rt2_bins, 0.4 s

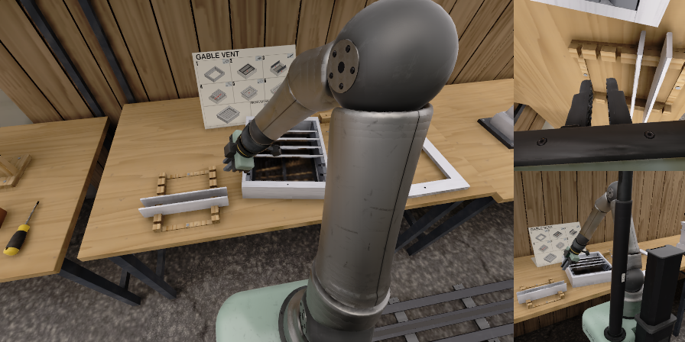R 490 149 133, 28 46 -84, -95 4 -30, 15. Base. Camera 7 138 695, 62 -10 -78, -17 -99 0

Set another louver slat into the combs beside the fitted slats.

0 111 207 121 116 168 131 204 128 128 128
